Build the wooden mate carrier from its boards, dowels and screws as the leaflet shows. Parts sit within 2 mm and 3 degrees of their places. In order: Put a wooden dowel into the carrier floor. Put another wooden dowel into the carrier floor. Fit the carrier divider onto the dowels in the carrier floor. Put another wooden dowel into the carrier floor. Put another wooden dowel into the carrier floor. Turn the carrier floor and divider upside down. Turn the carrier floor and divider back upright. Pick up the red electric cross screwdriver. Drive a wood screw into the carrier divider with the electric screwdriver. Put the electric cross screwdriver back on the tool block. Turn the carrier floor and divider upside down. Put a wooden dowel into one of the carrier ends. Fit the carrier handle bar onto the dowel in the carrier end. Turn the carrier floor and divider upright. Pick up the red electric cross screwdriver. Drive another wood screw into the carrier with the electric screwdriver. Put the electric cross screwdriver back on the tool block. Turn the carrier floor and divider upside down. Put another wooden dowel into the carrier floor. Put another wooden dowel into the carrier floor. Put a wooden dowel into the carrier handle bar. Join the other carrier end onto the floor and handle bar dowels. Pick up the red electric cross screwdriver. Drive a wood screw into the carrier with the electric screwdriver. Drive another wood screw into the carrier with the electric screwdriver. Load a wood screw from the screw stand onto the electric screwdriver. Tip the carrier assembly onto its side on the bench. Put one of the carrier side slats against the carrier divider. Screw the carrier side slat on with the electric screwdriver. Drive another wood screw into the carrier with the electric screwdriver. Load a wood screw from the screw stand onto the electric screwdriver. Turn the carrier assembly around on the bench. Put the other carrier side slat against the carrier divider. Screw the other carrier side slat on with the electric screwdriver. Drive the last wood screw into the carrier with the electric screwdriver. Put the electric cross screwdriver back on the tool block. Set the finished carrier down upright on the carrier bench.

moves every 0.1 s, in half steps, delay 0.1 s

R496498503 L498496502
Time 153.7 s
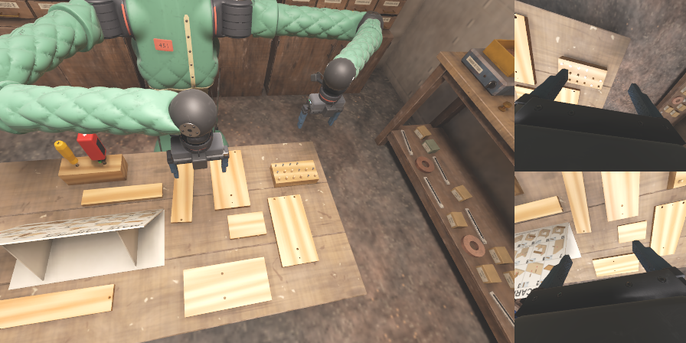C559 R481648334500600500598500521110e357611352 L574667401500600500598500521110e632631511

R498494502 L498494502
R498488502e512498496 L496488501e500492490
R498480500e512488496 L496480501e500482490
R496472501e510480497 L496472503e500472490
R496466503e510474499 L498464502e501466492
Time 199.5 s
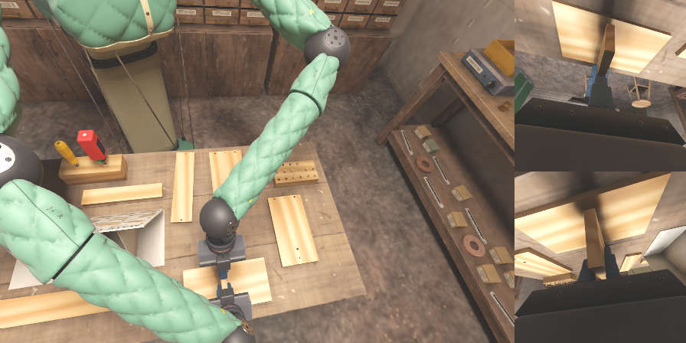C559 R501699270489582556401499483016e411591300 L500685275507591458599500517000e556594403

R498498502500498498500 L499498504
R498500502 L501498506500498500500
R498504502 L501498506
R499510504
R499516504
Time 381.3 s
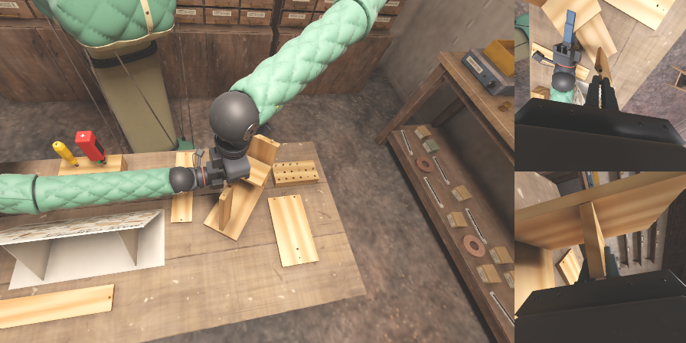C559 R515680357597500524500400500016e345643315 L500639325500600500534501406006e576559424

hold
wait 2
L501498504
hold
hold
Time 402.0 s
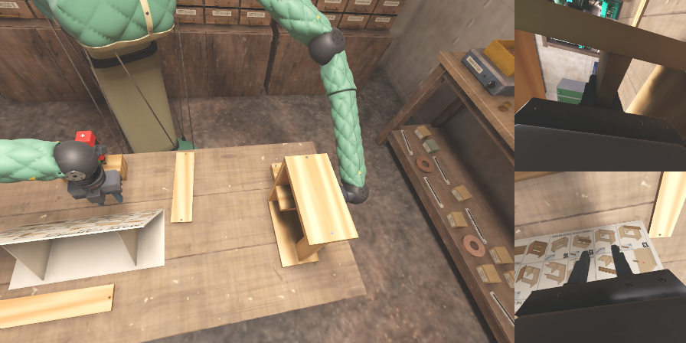C559 R415685326500600500597500525040e302581299 L556685330404500474500600500016e572619447

hold
hold
hold
hold
L496510503
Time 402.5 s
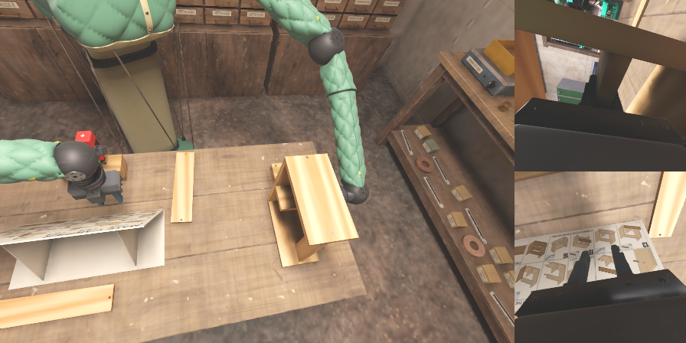C559 R415685326500600500597500525040e302581299 L556685330404499474499600500016e572619447

L496516503
L497520505
L497524505498500500500
L497530505
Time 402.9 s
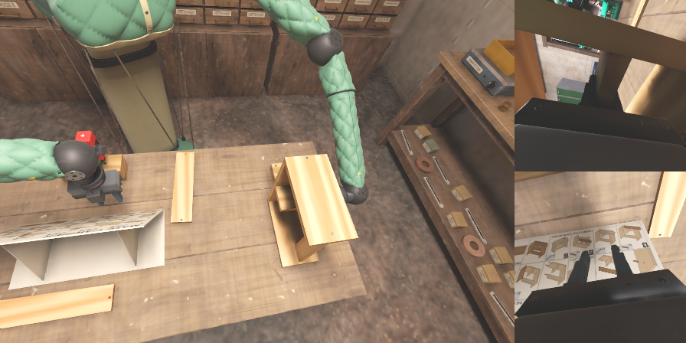C559 R415685326500600500597500525040e302581299 L556686330404499474499600500016e571620446

L497532505
L497532505
hold
hold
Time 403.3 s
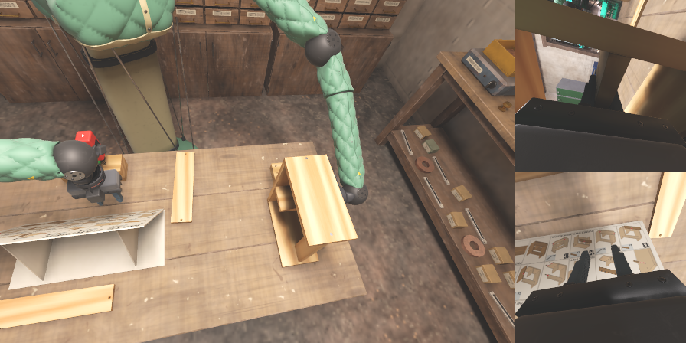C559 R415685326500600500597500525040e303581299 L556686330404500474499600500016e570620445

L497512505
L497494505
L497476505
L497458505498500500500
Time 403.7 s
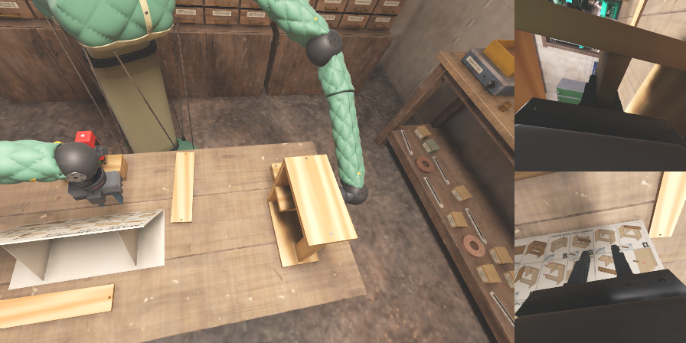C559 R416686325500600500597500525040e302581299 L556686330404500474500600500016e572619447

L491436509490498498500
L486424514475496494500
L478432517454492489500
L472448518439488485500
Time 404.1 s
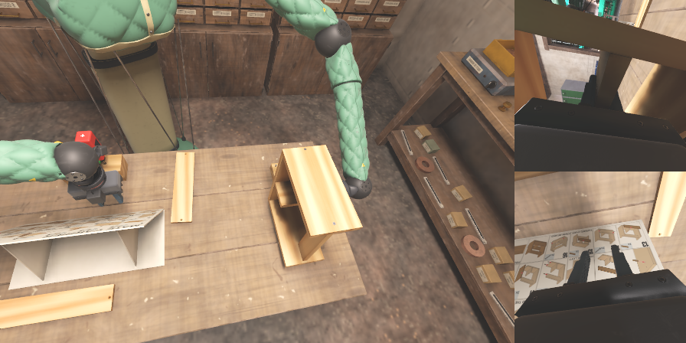C559 R415685326500600500597500525040e301580300 L554674331404501470506598484016e578614458

L470468519433488482500
L470476517432488480500
L468480517430488476500
L465482521431486474500e495526547
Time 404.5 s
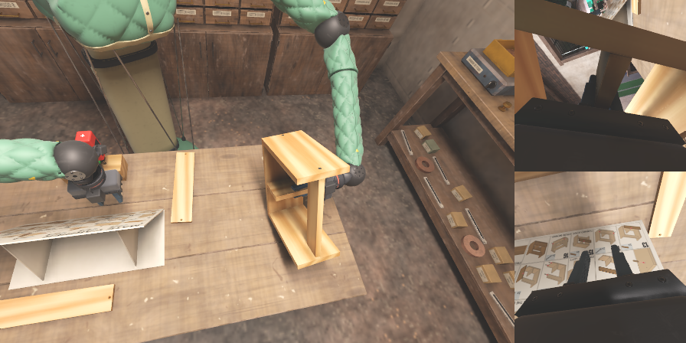C559 R415685326500600500597500525040e302581300 L547670334408501461525577441016e579617471

L465480523433486474500e494526541
L463482524433488472500
L465486523435488469500
L465488521437488469500
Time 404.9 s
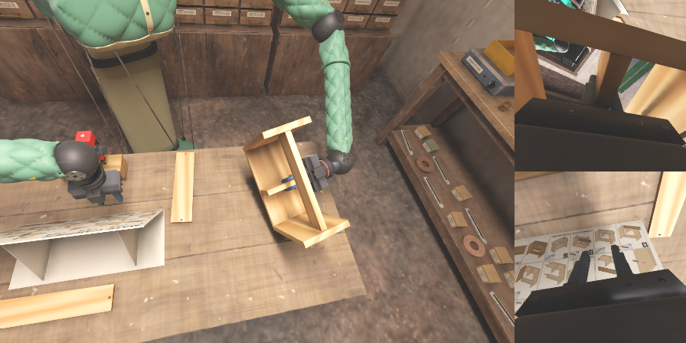C559 R415685326500600500597500525040e302580300 L540667338412501452545534418016e579621484

L465490521438488467500
L465490519440488466500
L463490520438488463500
L463490522440488463500
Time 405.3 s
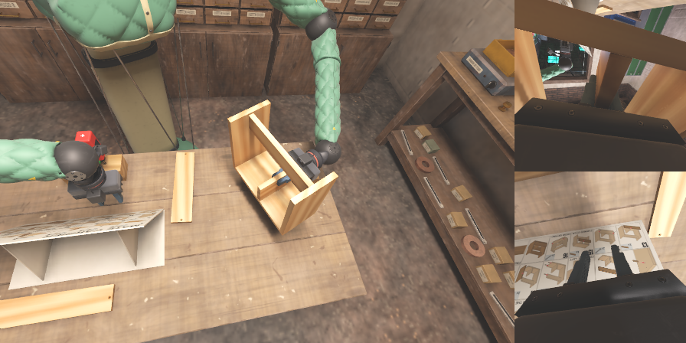C559 R415685326500600500597500525040e302580299 L533666342418501443556482419016e575628495

L463492524441488460500
L463494524441488460500
L465496521443488458500
L465496521445488458500
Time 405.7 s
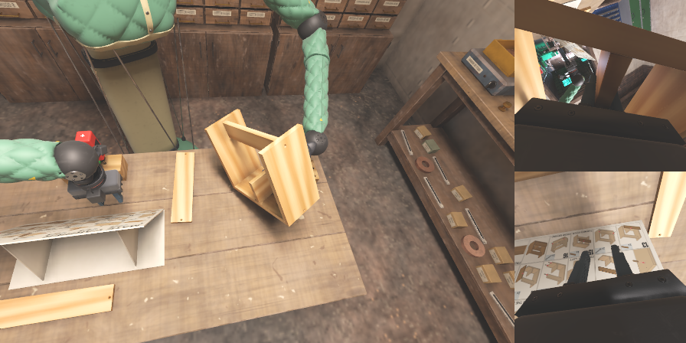C559 R415685326500600500597500525040e302581299 L526666346424500435549434442016e570635505

L465498521449488457500
L465502519449488455500
L466508519450488453500
L468514519453488455500
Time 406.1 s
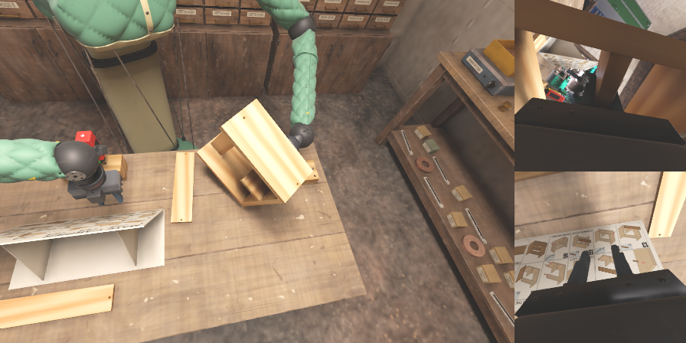C559 R415685326500600500597500525040e302581299 L519667349430501429524406476016e562643513

L472524518460490460500
L480532513469492470500
L487540508481496483500
L494542503
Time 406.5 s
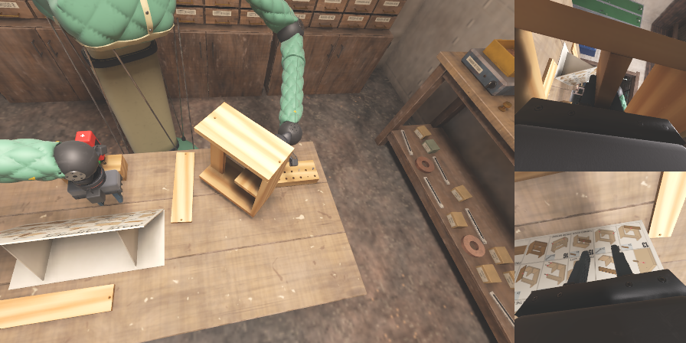C559 R415685326500600500597500525040e302581299 L515675352434500424500400500016e554652518

L498532500
L500518502
L501506504
L499502504500498500524
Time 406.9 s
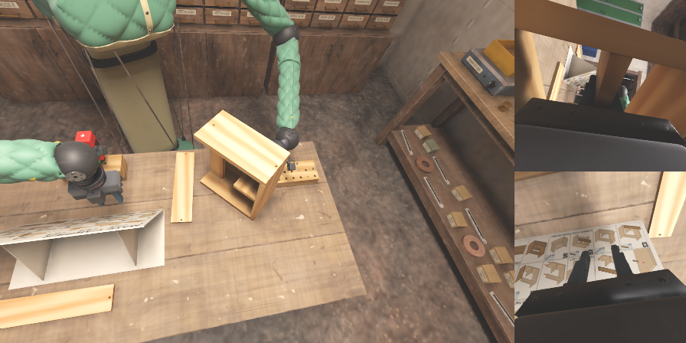C559 R415685326500600500597500525040e302581299 L515680352434500424500400500016e551654518

hold
L498502502500500500500
hold
L501500504
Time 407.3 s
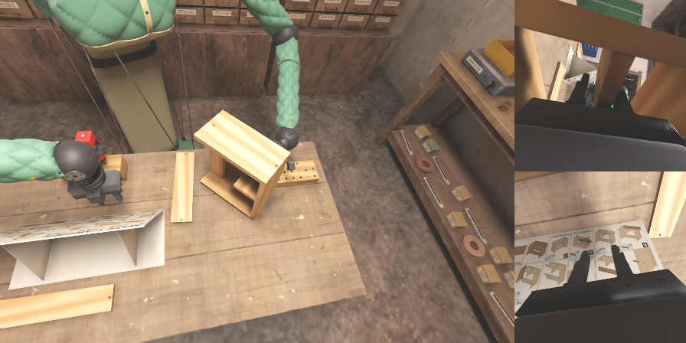C559 R415685326500600500597500525040e302581299 L515681352434500424500400500040e551655517

L510498515
L523496529
L542496552
L557496570
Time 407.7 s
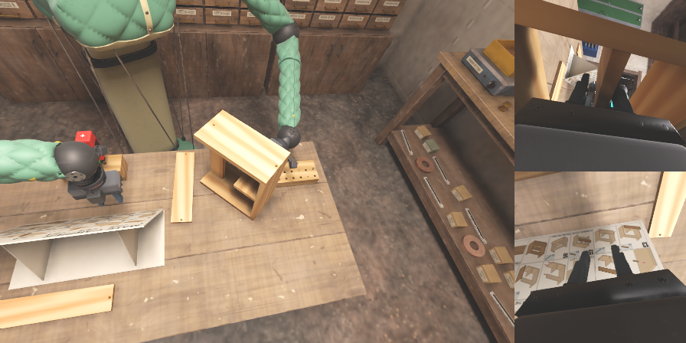C559 R415685326500600500597500525040e302581299 L520681357435500424500400500040e552652522

L558492578
L546480576500500500526
L518454578
L486428585500504500500
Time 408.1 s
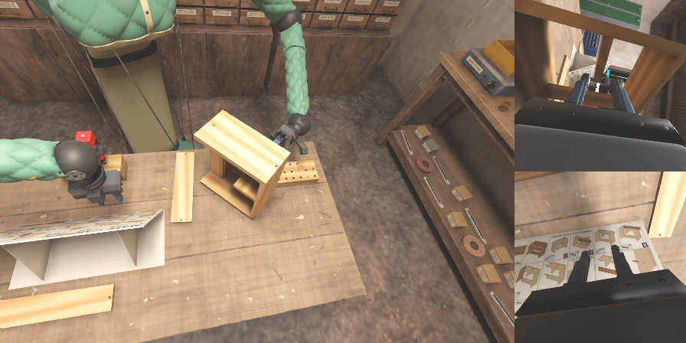C559 R415685326500600500597500525040e302581299 L529676373435500424500400499063e554643537

L454410582500512502500
L430402575501520506500
L412404562503530508500
L403410553505538505500
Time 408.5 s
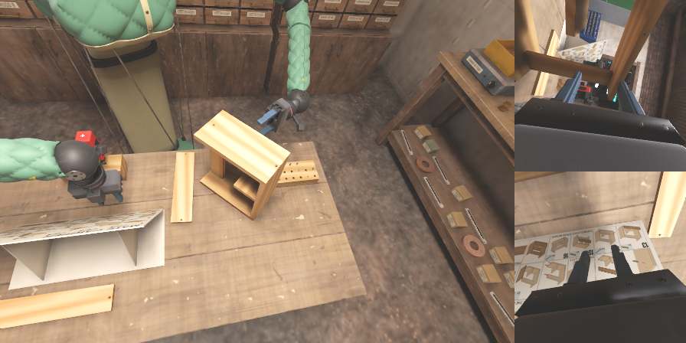C559 R415685326500600500597500525040e302581299 L516658388426500433503400498066e560629548

L395418544509542503500
L391424539510544500500
L385432531512548496500
L383438528513550492500
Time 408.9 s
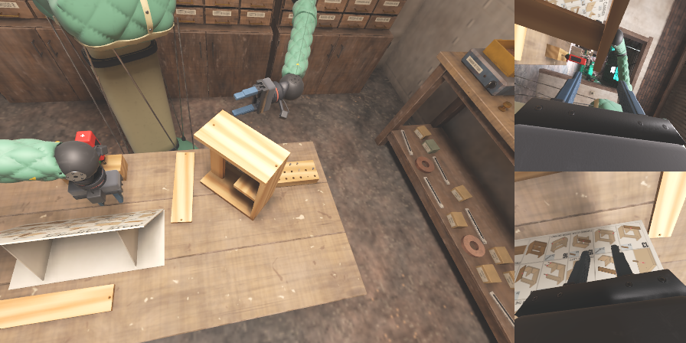C559 R415685326500600500597500525040e302581299 L494643396409503458501400490066e567622542

L384446521516548487500
L383452516517548481500
L382460510517546475500
L385468503516544471500
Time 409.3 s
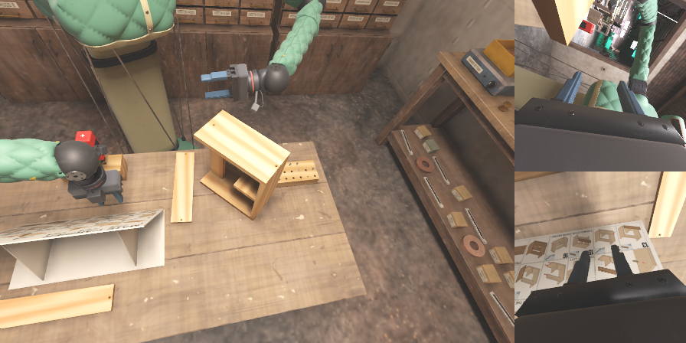C559 R415685326500600500597500525040e302581299 L471633399402517490485403481066e572626521

L384476497515540465500
L386484493514538459500
L389490488511532454500
L392496484509528450500
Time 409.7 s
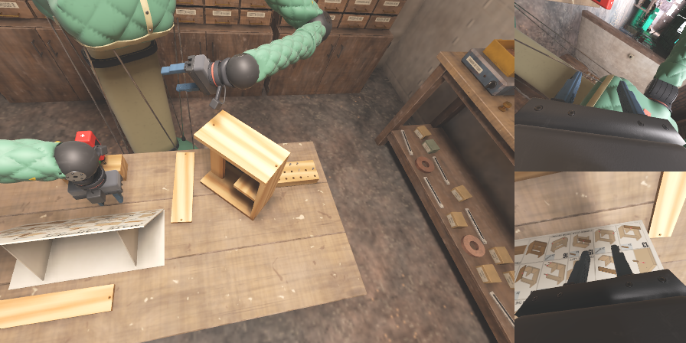C559 R415685326500600500597500525040e302581299 L448630397411542519454414479066e574630483

L400504481506522448500
L401508476502518447500
L405514472498512446500
L408520467494506446500
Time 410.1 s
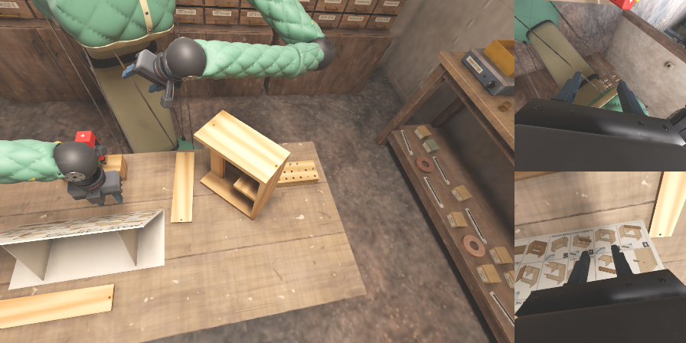C559 R415685326500600500597500525040e302581299 L427632392435570531424437485066e565626440

L411526463490502445500
L415532458486500447500
L416538452480496448500
L420544449476492451500
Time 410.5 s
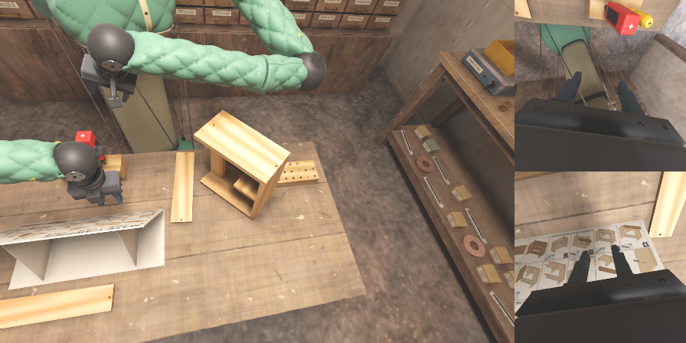C559 R415685326500600500597500525040e302581299 L409640382467591524406469489066e545615403

L426550448473490454500
L431556448474488459500
L443560454475490467500
L460556464480492477500
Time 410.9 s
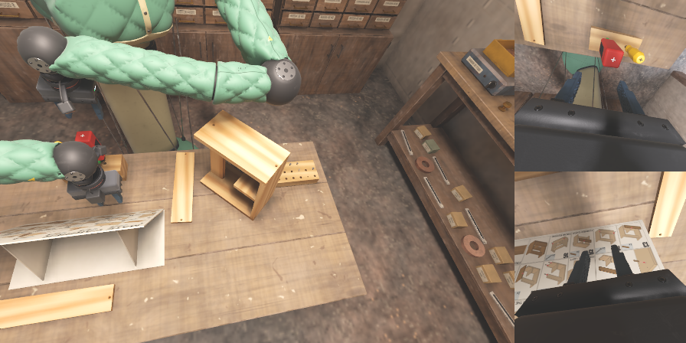C559 R415685326500600500597500525040e303581299 L395652371494600506401495485066e522607381

L479546479486496488500
L493538491
L500522502
hold
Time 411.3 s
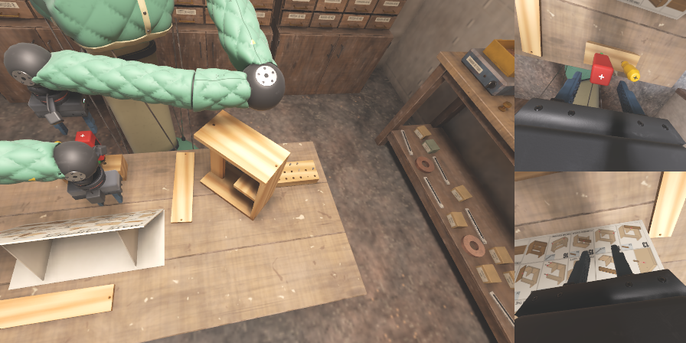C559 R415685326500600500597500525040e303581299 L392660368500600500401500483066e517608378

hold
hold
L498498502
hold
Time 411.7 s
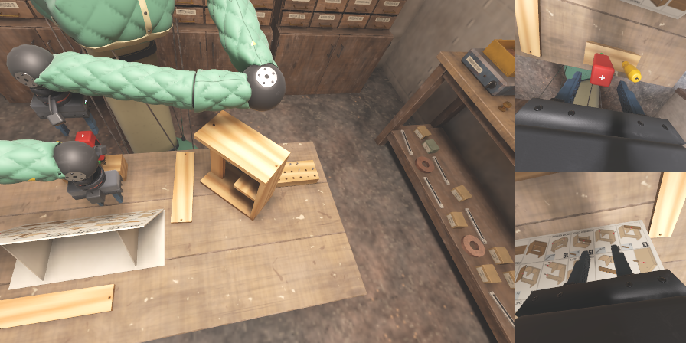C559 R415685326500600500597500525040e303581299 L392660368500600500401500483066e516608378

L500500502
hold
hold
hold
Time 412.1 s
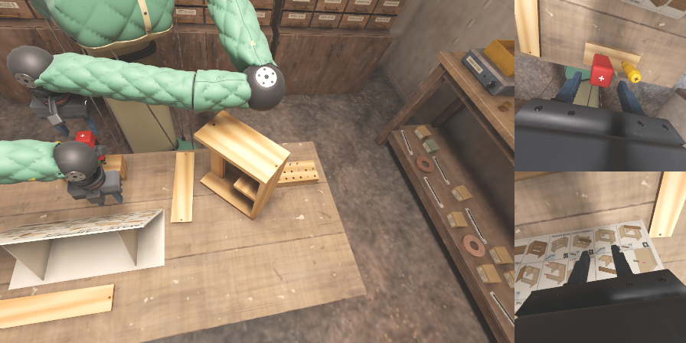C559 R415685326500600500597500525040e303581299 L392660368500600500401500483066e516609378

L510484502
L525466502
L547440503
L563420503
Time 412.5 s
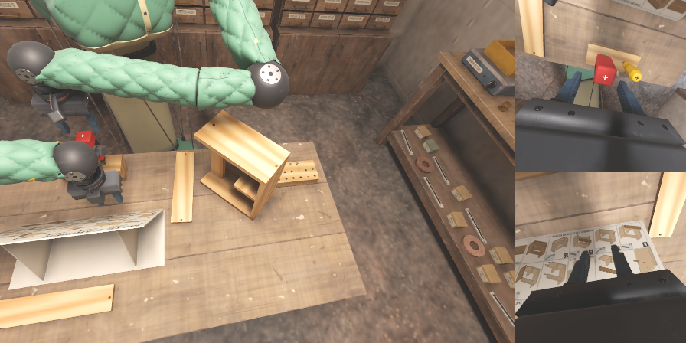C559 R415685326500600500597500525040e303581299 L397654368500600500401500483066e521605380

L575404503
L581396504
L583392504
R501498506 L583390502
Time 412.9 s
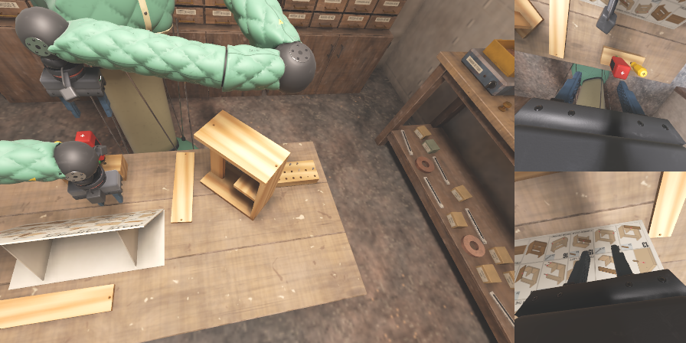C559 R415685326500600500597500525040e303581299 L413634368499600499401499483066e536593385

R511498517500498498500 L583392502
R525498533499492496500 L579398502e569422540
R546500550498476488500 L569412502e562398537
R564500561497460478500 L557426502e552404535
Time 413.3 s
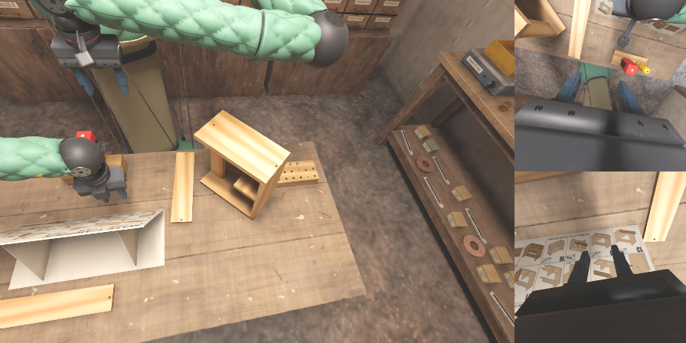C559 R420685331504600500595496532040e307583298 L429613368499600499401499483066e551575393

R572500562494446471500 L539448504e534442527
R574500560489438465500 L525466504
R573500552484434462500e527520494 L510484502
R574496548480432461500e529514494
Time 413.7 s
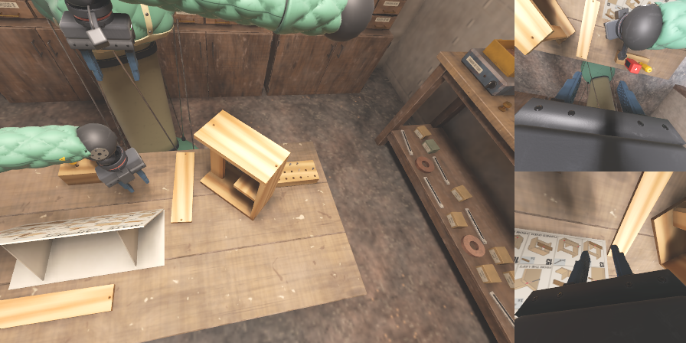C559 R435686343527596499570481568040e314587296 L435606368499600500401499483066e555566397

R573496542474432461500e529516494
R574496537468432460500e532522495 L501498504
R573494531463436459500e528524498
R573494527460438460500e526526498
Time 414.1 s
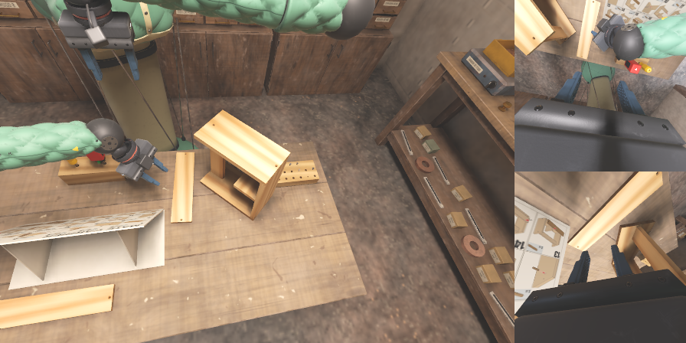C559 R450685350553585499525485596040e320592295 L435606367500600500401500483066e556566397

R570494524456442460500e524530500
R570494520449444459500e525536502
R569492514445448460500
R571492512441450458500
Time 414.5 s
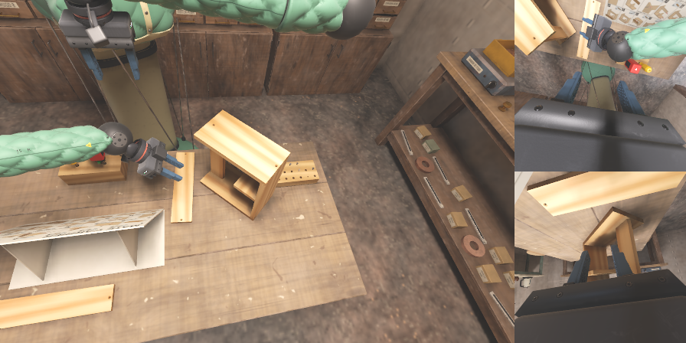C559 R465685354575567499486518597040e325599295 L435606368500600500401500483066e555566397

R568490506439456459500
R565490504435460459500e515560518
R566490498431466460500e517562520
R566490492429470460500e516566526
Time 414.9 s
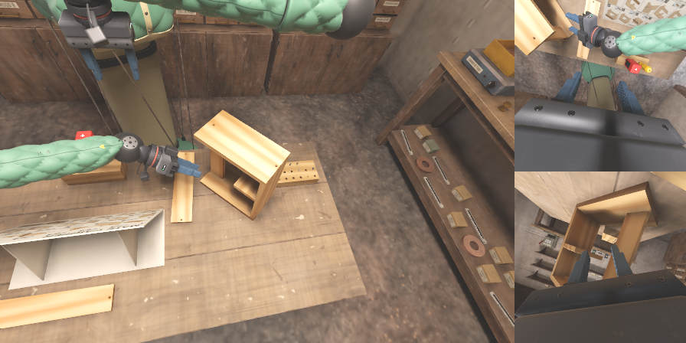C559 R479683354591542499472563572040e328611299 L435606367500600500401500483066e555566397

R565490488427474460500e513572530 L501498504
R560488483427480460500e515572532
R556488480430486462500e521566529
R549490478436492465500e528552522
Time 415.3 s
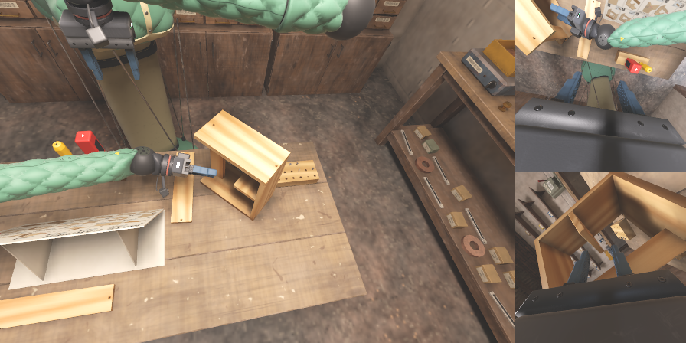C559 R491681351599516499485595528040e332624304 L435606368500600500401500483066e555566397

R543490479449496471500
R536492482464498479500
R529496492482500491500
R528496498493502497500
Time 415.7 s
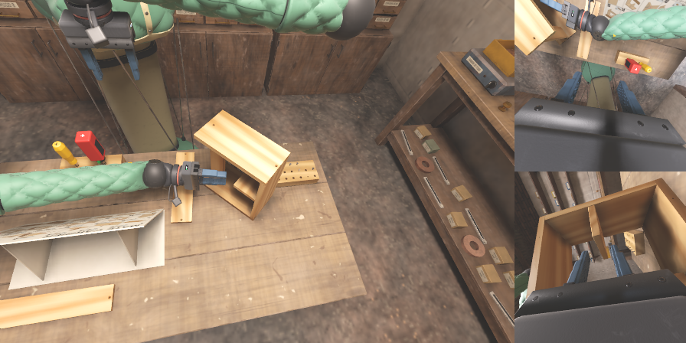C559 R499680347600500499500600501040e337630306 L435606367500600500401500483066e555566396

R518496501
hold
hold
R501496504
hold
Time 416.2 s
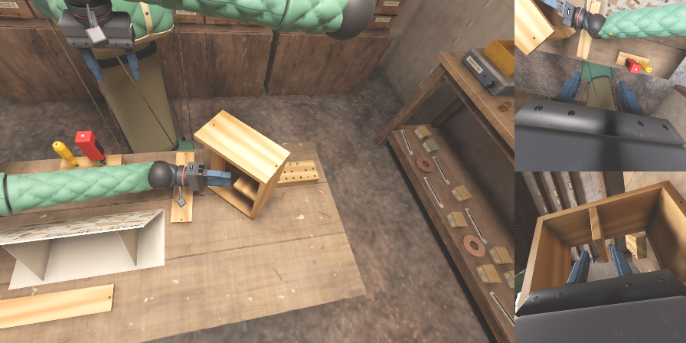C559 R501680347600500499500600500040e339630307 L435606368500600500401500483066e555566396

hold
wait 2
R525498502
R549496503e552506496
R563496503e564506496
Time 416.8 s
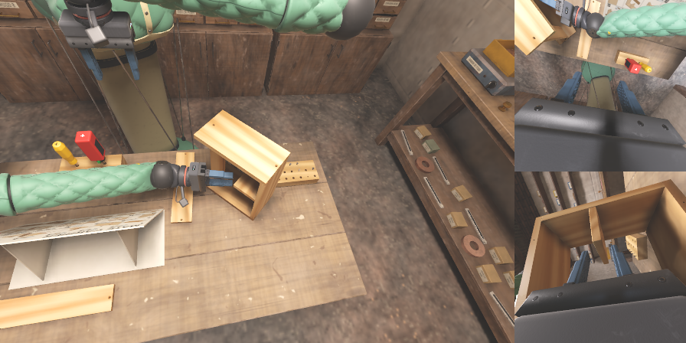C559 R506680347600500499500600500040e343631306 L435606368500600500401500483066e555566396

R563498503498498500500
R561498503
R555496502
R535494503
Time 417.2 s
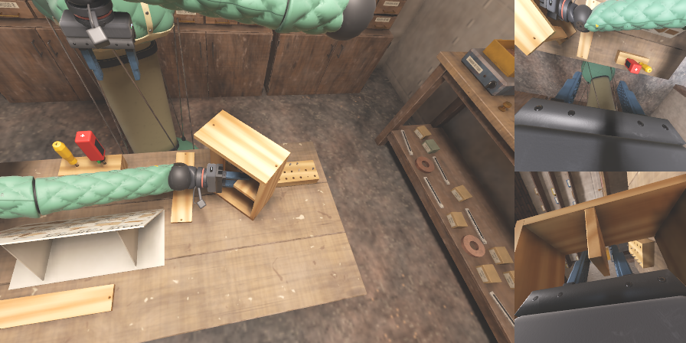C559 R519680347600500500500600500040e354633307 L435606367499600500401499483066e555566396

R514496502
hold
hold
R501496504500500500460
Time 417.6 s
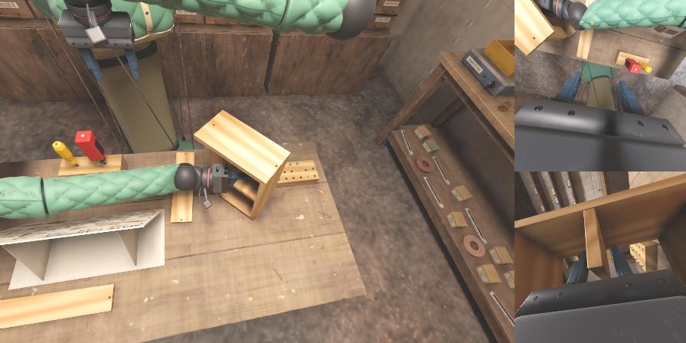C559 R520680347600500499500600500040e356633307 L435606367500600500401500483066e555566396

hold
hold
hold
hold
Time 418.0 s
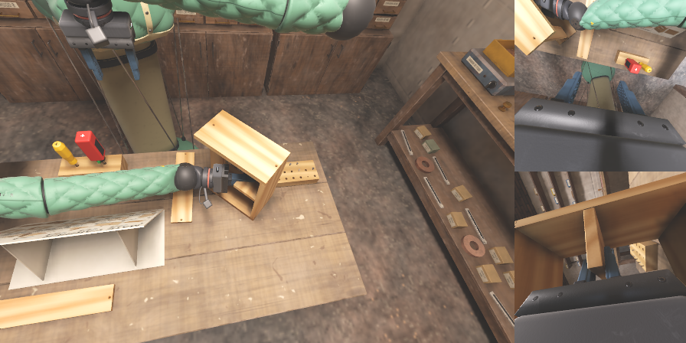C559 R521680347600500500500600500016e356633307 L435606367500600500401499483066e555566396

hold
L499500504
L488510504
L472526504
L448550504
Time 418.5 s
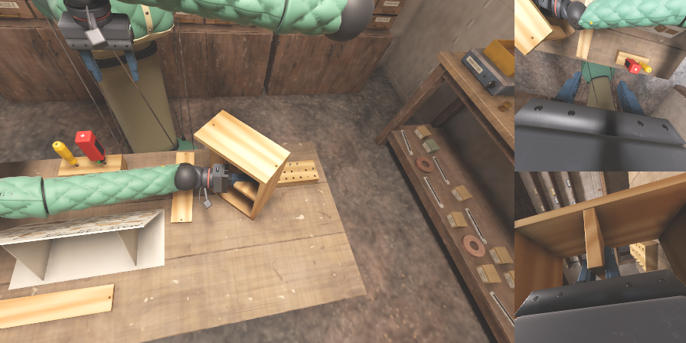C559 R521680347600500500500600500015e356633307 L432608368499600500401499483066e553567394

L428568503
L410580503500500498500
L400586505
L400590505
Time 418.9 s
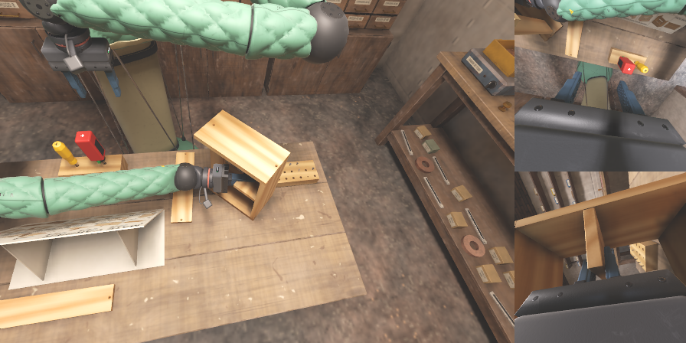C559 R521680347600500500500600500015e356633307 L415625367501600500401501483066e537577382

L404594506
L412598507
L424600505
L448594504
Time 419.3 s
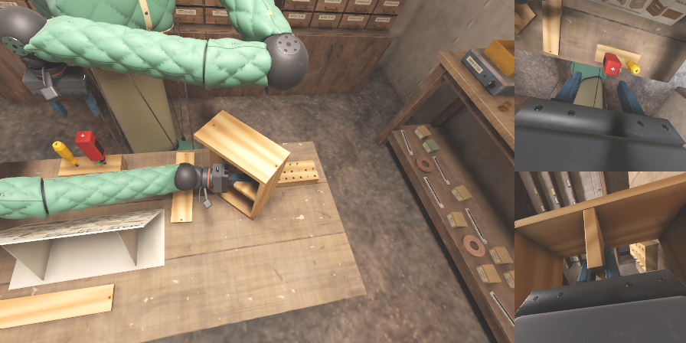C559 R521680347600500500500600500015e356633307 L397645368501600500401501483066e520591374

L468582503
L488558504
L496540503
L501518504
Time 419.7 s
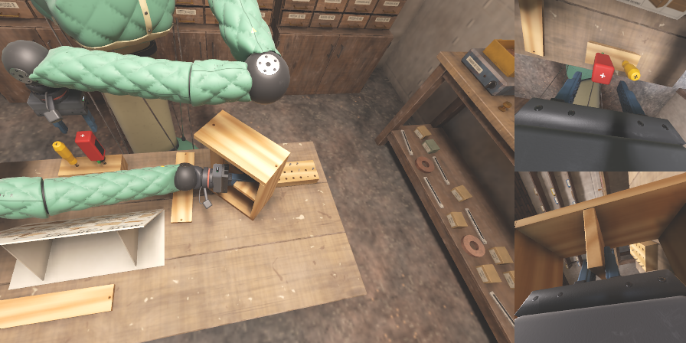C559 R521680347600500500500600500015e356634307 L392659368501600500401501483066e516599374

L501504504
hold
L500498502
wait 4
L500528502
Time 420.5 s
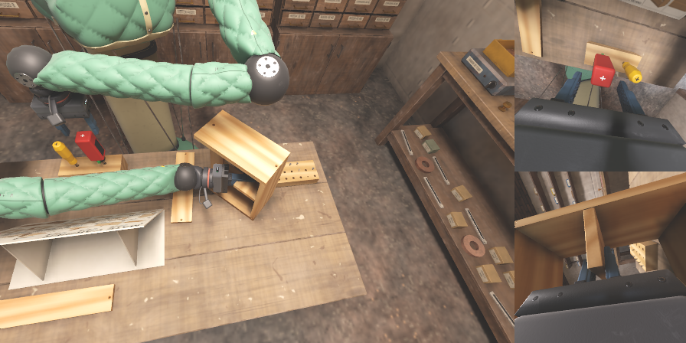C559 R521680347600500500500600500015e356633307 L392660368500600500401500483066e516599375

L498558502
L498574502
L498574500
L498572500500498500500
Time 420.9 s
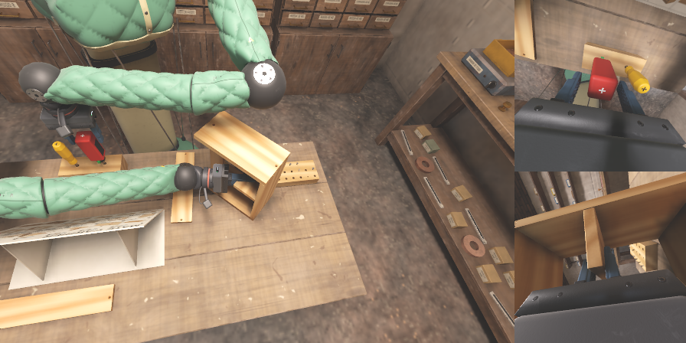C559 R521680347600500500500600500015e356633307 L392674367501600500401501483066e515607377

L498568502
L500542502
L500514502
hold
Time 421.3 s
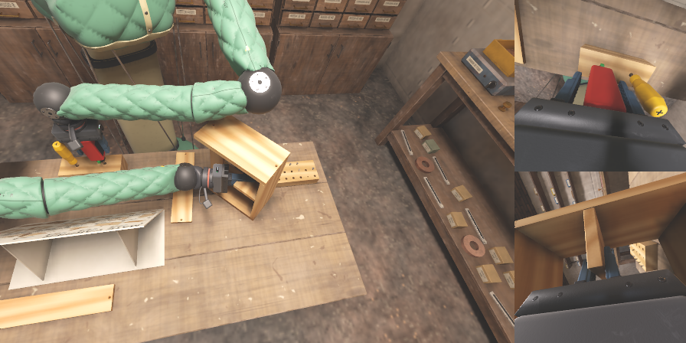C559 R521680347600500500500600500015e356633307 L392684367501600500402501482066e514612379

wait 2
L501498504500500500460
L501498504500500500460
L501498504500500500460
L500496502500500500460
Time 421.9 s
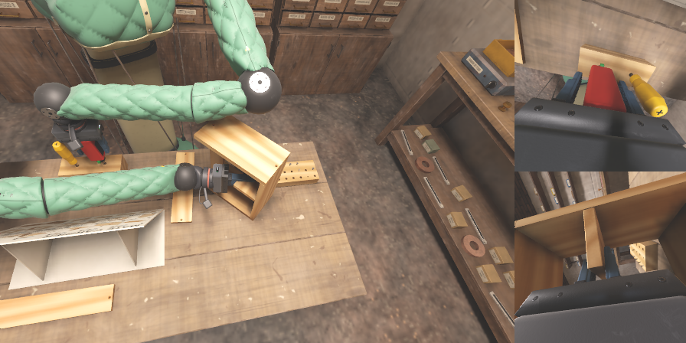C559 R520680347600500500500600500015e356633307 L392684367501600500402501482043e514612379

L500498502500500500460
L498498502498500500490
L500494502498500500490
L500480502500500500490
